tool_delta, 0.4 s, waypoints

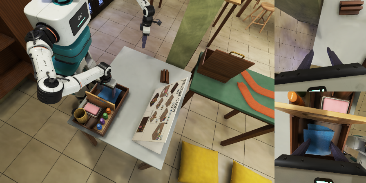R -117 887 508, 0 100 0, -91 0 41, 85. L 131 786 921, 0 100 0, -3 0 -100, 60. Base. Camera 935, 9 86 51, 99 -10 0

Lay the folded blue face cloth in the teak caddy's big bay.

R493518380 L500500500 B500500500
